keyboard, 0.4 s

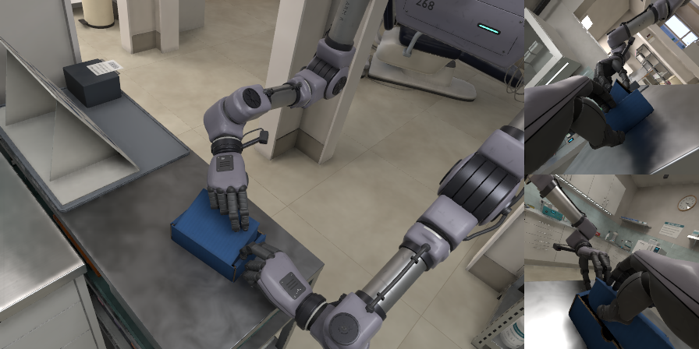R 47 606 505, 23 86 -45, -3 -46 -89, 37, tips 17 16 124, 22 69 125, 5 68 125, -11 41 63, -27 38 57. L 81 654 428, -55 67 49, 45 74 -50, 45, tips 15 -18 125, 23 -78 125, 5 -77 125, -11 -40 66, -27 -38 59. Base. Camera 697, 10 68 73, 99 -15 0

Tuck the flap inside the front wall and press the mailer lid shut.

R> d1 f6 w1 k3 j2 thumb 0 -1 0 middle 0 1 0 ring 0 0 1 L> a1 r7 w1 q7 x18
